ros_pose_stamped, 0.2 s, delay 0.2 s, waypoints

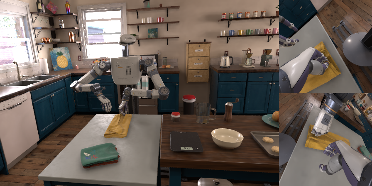R 348 -150 887, -3 -8 -100, 35 93 -9, 42, tips 15 18 124, 21 75 125, 4 76 125, -13 76 121, -28 77 110. L 297 21 827, -3 36 -93, -6 93 36, 0, tips 18 -51 120, 21 -61 127, 3 -53 124, -12 -50 122, -28 -53 110. Base. Camera 1918 366 1481, -96 -12 -27, -12 99 -4
right_pose: {position: {x: 0.3481, y: -0.1499, z: 0.8875}, orientation: {x: -0.177, y: -0.983, z: 0.042, w: 0.009}}
right_gripper: {position: 0.0416}
right_thumb: {thumb_x: 0.0147, thumb_y: 0.0185, thumb_z: 0.1241}
right_index: {index_x: 0.0210, index_y: 0.0746, index_z: 0.1250}
right_middle: {middle_x: 0.0041, middle_y: 0.0756, middle_z: 0.1248}
right_ring: {ring_x: -0.0128, ring_y: 0.0760, ring_z: 0.1214}
right_little: {little_x: -0.0278, little_y: 0.0772, little_z: 0.1095}
left_pose: {position: {x: 0.2967, y: 0.0211, z: 0.8269}, orientation: {x: 0.032, y: -0.983, z: -0.182, w: 0.007}}
left_gripper: {position: 0.0000}
left_thumb: {thumb_x: 0.0184, thumb_y: -0.0508, thumb_z: 0.1197}
left_index: {index_x: 0.0209, index_y: -0.0615, index_z: 0.1267}
left_middle: {middle_x: 0.0035, middle_y: -0.0526, middle_z: 0.1237}
left_ring: {ring_x: -0.0124, ring_y: -0.0503, ring_z: 0.1216}
left_little: {little_x: -0.0278, little_y: -0.0528, little_z: 0.1096}
base: {forward: 0.0000, left: 0.0000, turn_left: 0.000}

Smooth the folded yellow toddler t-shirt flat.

right_pose: {position: {x: 0.3477, y: -0.1496, z: 0.8881}, orientation: {x: -0.178, y: -0.983, z: 0.042, w: 0.009}}
right_gripper: {position: 0.0414}
right_thumb: {thumb_x: 0.0148, thumb_y: 0.0182, thumb_z: 0.1241}
right_middle: {middle_x: 0.0041, middle_y: 0.0756, middle_z: 0.1247}
right_ring: {ring_x: -0.0128, ring_y: 0.0761, ring_z: 0.1214}
right_little: {little_x: -0.0278, little_y: 0.0765, little_z: 0.1095}
left_pose: {position: {x: 0.2967, y: 0.0211, z: 0.8249}, orientation: {x: 0.034, y: -0.982, z: -0.185, w: 0.008}}
left_thumb: {thumb_x: 0.0214, thumb_y: -0.0784, thumb_z: 0.1015}
left_index: {index_x: 0.0195, index_y: -0.0321, index_z: 0.1135}
left_middle: {middle_x: 0.0044, middle_y: -0.0450, middle_z: 0.1197}
left_ring: {ring_x: -0.0124, ring_y: -0.0502, ring_z: 0.1216}
left_little: {little_x: -0.0277, little_y: -0.0527, little_z: 0.1096}
base: {forward: -0.0001, left: -0.0002, turn_left: -0.001}
